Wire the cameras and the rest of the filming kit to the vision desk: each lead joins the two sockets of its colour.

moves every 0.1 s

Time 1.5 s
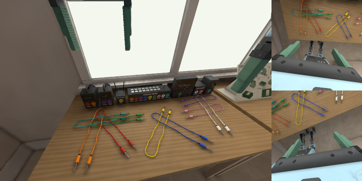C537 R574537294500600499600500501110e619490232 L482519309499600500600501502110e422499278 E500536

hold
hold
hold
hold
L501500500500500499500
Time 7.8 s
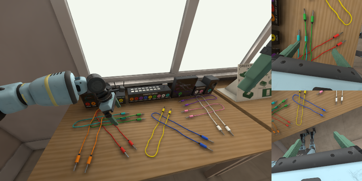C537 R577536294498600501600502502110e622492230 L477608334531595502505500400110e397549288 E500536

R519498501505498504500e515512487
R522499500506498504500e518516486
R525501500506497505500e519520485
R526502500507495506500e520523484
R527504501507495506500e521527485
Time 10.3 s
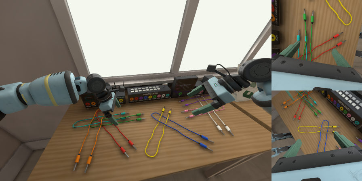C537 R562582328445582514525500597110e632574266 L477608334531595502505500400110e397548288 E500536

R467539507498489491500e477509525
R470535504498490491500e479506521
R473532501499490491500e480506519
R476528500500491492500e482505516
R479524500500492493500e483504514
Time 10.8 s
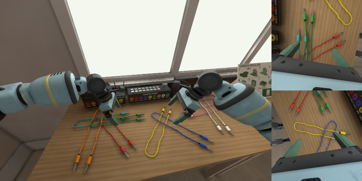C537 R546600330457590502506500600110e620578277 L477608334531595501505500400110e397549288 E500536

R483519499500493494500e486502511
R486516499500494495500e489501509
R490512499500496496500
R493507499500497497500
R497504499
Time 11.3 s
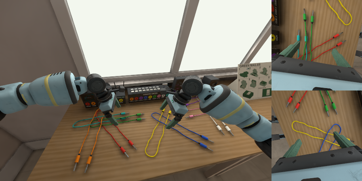C537 R539608329466594498496500600110e614579282 L477608334531595502505500400110e397548288 E500536

hold
hold
hold
B501500502
B508503513
B519507530
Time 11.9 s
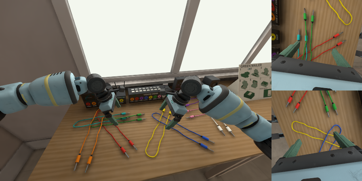C537 R538608329466594498495500600110e613579283 L477608334531595502505500400110e397549289 E500536

B529511545
R497502504 B532513550
B528511543
B517506526
hold
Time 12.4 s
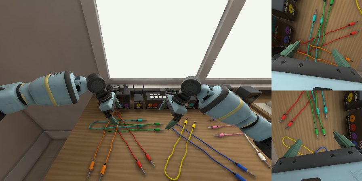C537 R539609329466594498495501600110e614579281 L478609333531595501505500400110e398548287 E500536

hold
hold
hold
hold
hold
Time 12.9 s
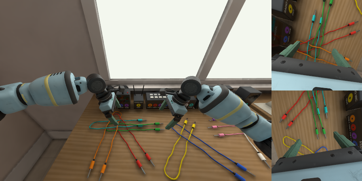C537 R539608329466594498496500600110e614579282 L477608334531595501505500400110e398549288 E500536

hold
E500502
E500514
E500532
E500542
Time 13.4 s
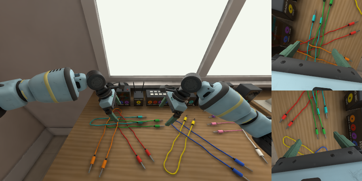C540 R539607329466594498496500600110e614578282 L477607334531595502505500400110e397548289 E500539

E500535
hold
hold
hold
hold
hold
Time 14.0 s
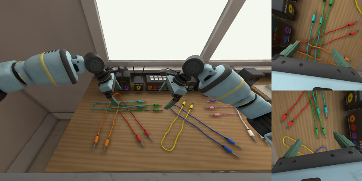C547 R539605330466594498496500600110e613576283 L477605335531595502505500400110e397545289 E500546

hold
R499503500500500500460 L501511499500501512460
R498508500500500500460 L502522497499501523460
R497516499500501500460 L505531496499501523460
R495522499500501500460 L504534497500501517460
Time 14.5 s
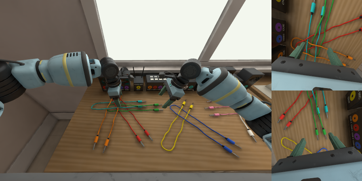C547 R538609330466594498496500600079e613577282 L478613334507600500503500400076e408544295 E500546

R493524499500501500460 L502526497500501509460e519505507
R493524499500501500462 L501513498500500503460
R495524499500502500500 L501504499500500500470
R496525499
R496525499500501500500 L500500500
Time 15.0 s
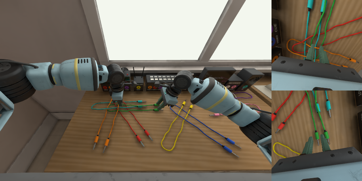C547 R534623329466594499499501600026e611583280 L479621333499600500502500400017e414546297 E500546

R496523499
R497519499500501500500
R499514500
R500509500
R500505500
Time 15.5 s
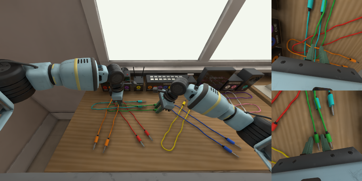C547 R533631329466594499500501600026e610587279 L479620333500600500502500400017e414546297 E500546

hold
R500502500500500500474
hold
hold
hold
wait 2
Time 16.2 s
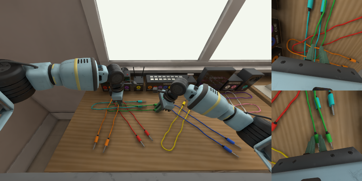C547 R533632329466594499500501600013e610588279 L479621333500600500502500400017e414546297 E500546

Re503494502
Re507484505
Re508477507
Re507475507
Re506475507
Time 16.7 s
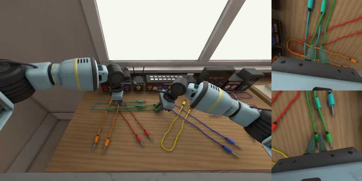C547 R533632329466594499499501600013e613579281 L479620333500600500502500400017e413546297 E500546

Re505475507
Re503475507
Re502475507
Re500475507
R499501501e499475507
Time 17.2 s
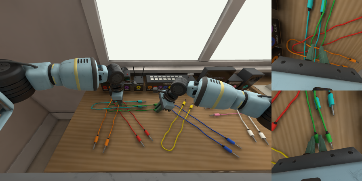C547 R533631329466594499499501600013e615565285 L479620333500600500502500400017e413546297 E500546

R499501501500500500500e498475506
Re497475506
Re495475506
Re494475506
Re492475506
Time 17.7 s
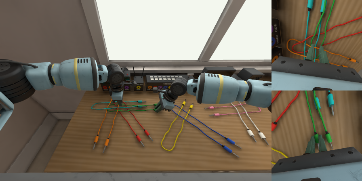C547 R533632329466594499499501600013e612552288 L479620333500600500502500400017e413546297 E500546

Re494481504
hold
hold
hold
L501507500
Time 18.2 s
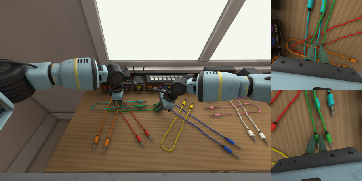C547 R533632329466594499499501600013e611547290 L479620333500600500502500400017e414546297 E500546

L501515499
L501522498500501500500
R500500500 L500523499
R500494500 L500517500
R499486498500501500500 L502510500
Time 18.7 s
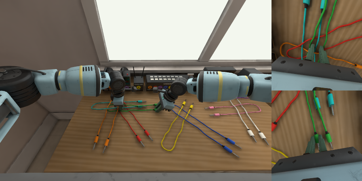C547 R534631328466594499499501600013e611547289 L479630332500600500502500400017e415551297 E500546

R496478486500504500500e506483495 L510503498500499500500
R492476473500507500500e508477492 L519501497500498500500e517499505
R490481463500513499500 L527499499500496500500e524498506
R487489460499518499500 L531500502500494500504
R484496459499521499500 L531503503500494498500
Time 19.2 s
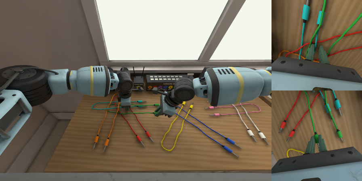C547 R529621314467594506518500598013e614537287 L490631332499600500507500400021e424552300 E500546

R480498460499522498500 L529503504501496496505
R476499462499521498500 L526502506501499493500
R474500465498521499500 L524502506501503491500
R472502469498522499500 L522501505501505490500
R470503472499522499500 L521500504501505489500
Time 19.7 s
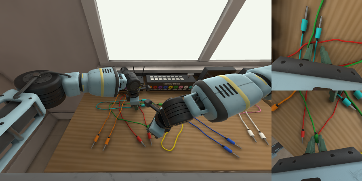C547 R517620294475595516554501584013e601536293 L504632335512599501507500400026e431557300 E500546

R467504471499522499500 L516499502501503490500e497505499
R465506470499521499500 L510499501501501492500e495502499
R463510468499521499500 L506500500500500495500
R464515468499519499500
R475519475499513500500e452522504
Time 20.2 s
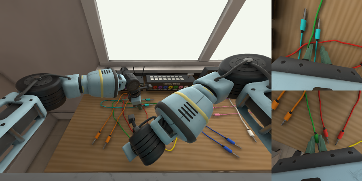C547 R498625277484596522582500558013e570546302 L509632335524597501505500400026e430559300 E500546

R487520484499507501500
R496516491
R500509495500501500500
R501504497
R501503498499500499511
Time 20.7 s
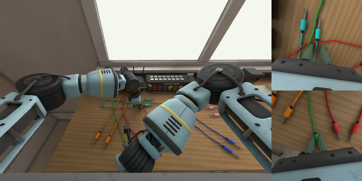C547 R495631273485596524586500552013e562552302 L509632335524597501505500400026e429559300 E500546

hold
hold
hold
R500500500
R500493501
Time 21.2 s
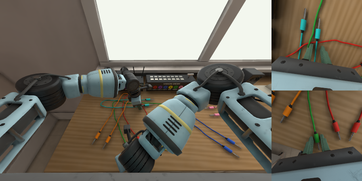C547 R495631272486596523585500552024e562552302 L509632335524597501505500400026e430559300 E500546

R502483506
R514471518500496500500
R527465531500491500503
R537471539501483501500e568465487
R541479541501477502500
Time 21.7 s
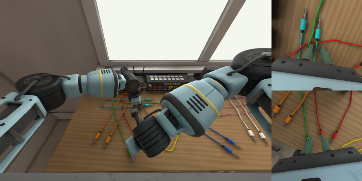C547 R505618284482596521577500563027e582539300 L509632335524597501505500400026e430559300 E500546

R541485539501475502500
R540488535501475501500e559483472
R536490534501476501500e546486473
R532491536501476501500e537494476 Le501499500
R530492538501477501500
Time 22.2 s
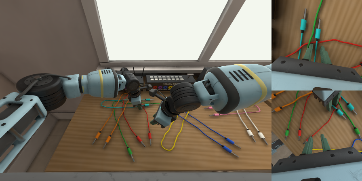C547 R525612305472595512542501591027e612532286 L509632336524597501505500400026e430559300 E500546

R529494539501477501500
R527495540501477501500e517520491
R527496543501477501500e510526497
R529498546501476501500
R525500541501481501500
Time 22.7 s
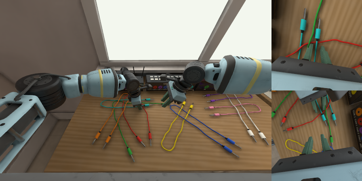C547 R540609327466594499501501600027e620541282 L509632335524597501505500400026e429559300 E500546

R519504532501489501500
R511505519501495500500
R504506508
R501505502
hold
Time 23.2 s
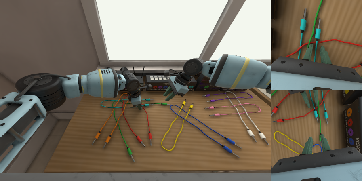C547 R545611337466594496491501600027e618544284 L509632335524597501505500400026e430559300 E500546

hold
hold
hold
R501504501500502497500
R502510502500504494500
R503520504500507489500
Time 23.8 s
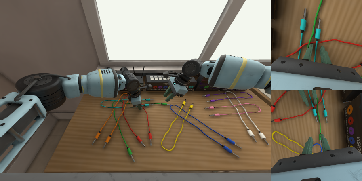C547 R546613337470595497494501600027e617544285 L509632335524597501505500400026e430559300 E500546

R505529506500509486500e482498513
R506533506500510484500e478500515 L498500501500498500500
R506532505500509485500e477504515 L496500501500497500500
R503527503499506489500e480504512 L495500501500497500500
R502520502499504494500e488506507 L495500500500497500474
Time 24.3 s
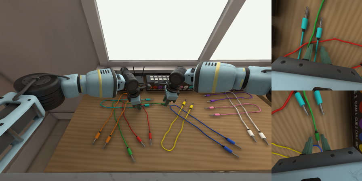C547 R548629339495600499509501600027e606545292 L508632335524597502508500400026e428559300 E500546

R501511501e495505503
R500506500 L499500500500499500500
R500503500
R500502500500500500473
hold
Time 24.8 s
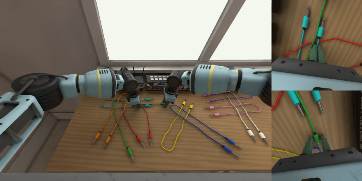C547 R549632340496600500511501599022e604547293 L507632336524597503510500400004e428558300 E500546

hold
hold
hold
hold
L500494500
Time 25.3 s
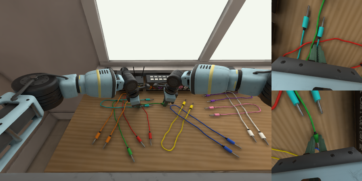C547 R549632340497600500511501599013e604547293 L507632336524597502510500400004e428558300 E500546

L500488498
L497481490500504500500
L494478480500508500500
R500495499 L491484470500515500500
R499487497 L489492464500521500500e481493496
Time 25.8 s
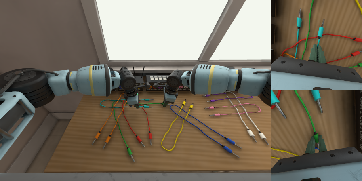C547 R549632340497600499511501599013e605546293 L505623328524597500498501400004e422554299 E500546

R496476487500502499500 L488498461500524500500e482495496
R494472473500506498500 L486499462499524500500
R491479461499510497500 L484500463499524501500
R489487455499514497500e506484494 L482500464500524500500
R488494452498516496500e501485497 L480502465500524500500
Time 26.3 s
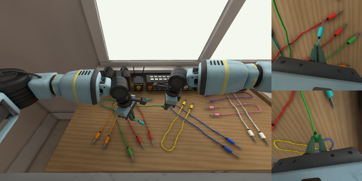C547 R545621324500600500525500597013e609538290 L497622307521597490454500411004e411553296 E500546

R487495452498516496500e496488500 L478502467500524500500
R485498452497516496500e493493503 L476502468499524501500
R483499453497516496500e488495506 L474503469499524501500
R481501454497516496500e482497509 L473507473500523500500
R479502455498516496500e477496511 L474511477500521500500
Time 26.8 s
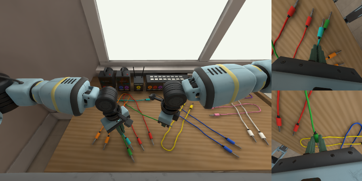C547 R537620299507600495552500585013e603534292 L484624290515597481420500440004e401553291 E500546

R478504456497516497500 L482516485500514500500
R476504457497516497500 L493517494500508500500
R476510459496516497500 L499514499
R477516464497515498500 L500508500
R484521477498510499500 L500503500
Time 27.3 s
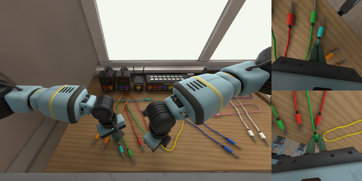C547 R526623278511599488573500569013e588537299 L479631286512597479412500452004e399557290 E500546

R492522490499505499500e485514506 L500501500500500500514
R498516498e494508503
R500509500 L500499500
L500497500
R500501500500500500511 L500494500
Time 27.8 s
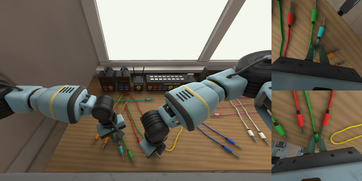C547 R523631273511598486577500564013e583542300 L479631286512597479412500452018e399556290 E500546

L500489500499505500500
R500499500 L500484500499512500508
R500492500 L498482501498522499500e506487504
R502482502 L495482501497530499500e509486505
R509470512501497501500 L491484502496533500500
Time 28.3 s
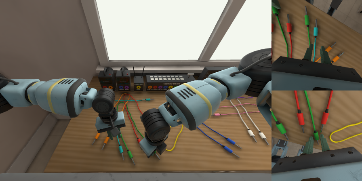C547 R523627274511598486577500564024e585539300 L478623286505596473402500480026e401551291 E500546

R517462525502492503500 L489486503496533500500
R524466536504486505503 L486490503496533501500
R527475543506481506500e544483478 L484493504496530501500
R525481550507479508500e538492478 L486495503497521501500
R519484554506478508500e534499481 L489496503499512500500
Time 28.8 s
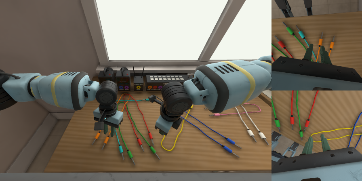C547 R535612294503600496557501582027e605530290 L471618288488594468406500534026e403549292 E500546

R512487556506478509500e522504487 L494499502
R506489558505478509500 L497499501
R502491560504479509500
R500494558503481509500 L499500500
R499499547503486506500e493510507
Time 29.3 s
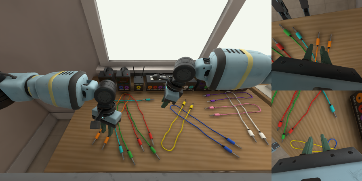C547 R538606325486599501522502597027e612535287 L469617289487594469407500538026e402548292 E500546

R499503533502492503500e491506507
R499506518e493503505 L500500500
R499506507e496503503
R500505500500500500500
hold
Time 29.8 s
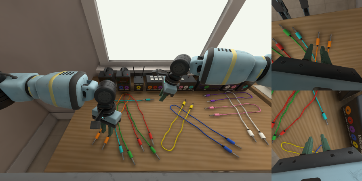C547 R537609334483599502515501599027e609537290 L469617289487594469407500538026e402549292 E500546

hold
hold
hold
L497508495500496500500
L493518490500493500500
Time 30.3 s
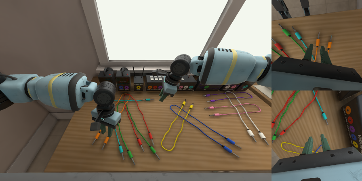C547 R537609334483599502515501599027e609537290 L468620287488594468406500534026e401549292 E500546

L492527488500493500500
L493531490500494500500e494515496
L497525494e497511498
L499514498e501506500
L500506500
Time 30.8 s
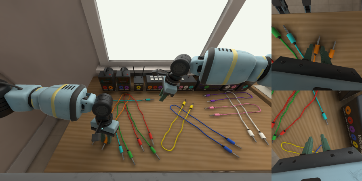C547 R537609334483599502515501599027e609537290 L466631284490594467404500528026e398556290 E500546

hold
L500501501500500500474
hold
hold
hold
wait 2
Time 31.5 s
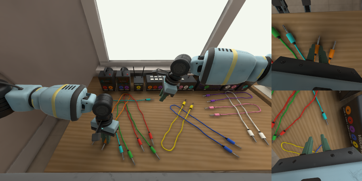C547 R537609334483599502515501599027e609537290 L466631284490594467404500528013e399556290 E500546

L501494500
L503487500500499500500
L516481500500496500500
L531481501500491500500
L542487502500482500500
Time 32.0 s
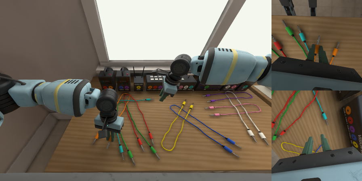C547 R537609334483599502515501599027e609537290 L475624284493594467402499518013e403553292 E500546

L547496503500475500500e528501512
L548504503500474500500e529505511
L545509504500476499500e528508509
L532515503500482499500
L517518502500490499500
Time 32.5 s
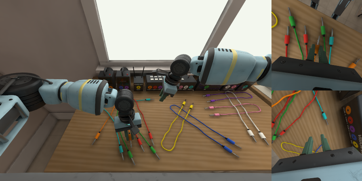C547 R537609334483599502515501599027e609537290 L496628286507594467403499478013e417557298 E500546

L507514501
L502508501500499500511
hold
hold
L499500500
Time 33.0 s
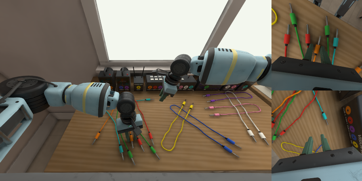C547 R537609334483599502515501599027e609537290 L497631286508594467403500476024e418560298 E500546

L499498500
L498485499
L495471496500499500500
L480469487500494500500e473479493
L466475479500488500500
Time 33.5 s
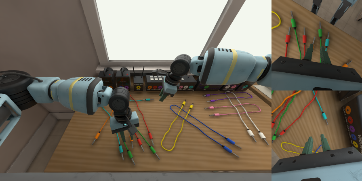C547 R537609334483599502515501599027e609537290 L493622284509594467404500472024e412554296 E500546

L469485481500491500500
L482494489
L494499496
hold
hold
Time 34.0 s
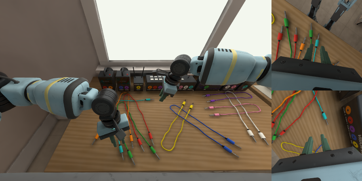C547 R537609334483599502515501599027e609537290 L485618278512594468407500465024e402551292 E500546

hold
hold
hold
L501508496500499500500
L501518492500498500500
L501527491
